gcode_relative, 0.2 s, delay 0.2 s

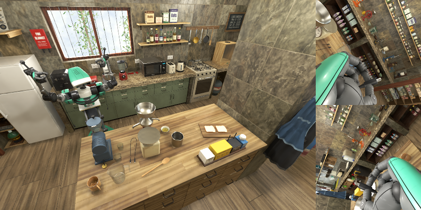R 546 -203 721, 43 90 5, 87 -40 -29, 0, tips 18 35 106, 19 56 108, 7 45 63, -10 44 56, -22 42 51. L 418 198 718, 42 -91 4, -87 -39 29, 1, tips 18 -35 106, 20 -56 108, 6 -46 63, -10 -44 56, -23 -42 51. Base. Camera 1871 35 1155, -69 42 -58, 52 85 0

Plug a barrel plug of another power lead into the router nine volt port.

T1 G91 G1 X0.0 Y0.0 Z0.0 A0.0 B0.0 C0.0 S0.0
T2 G91 G1 X0.0 Y0.0 Z0.0 A0.0 B0.0 C0.0 S0.0
M100 (base) -1.2 -41.5 3.1
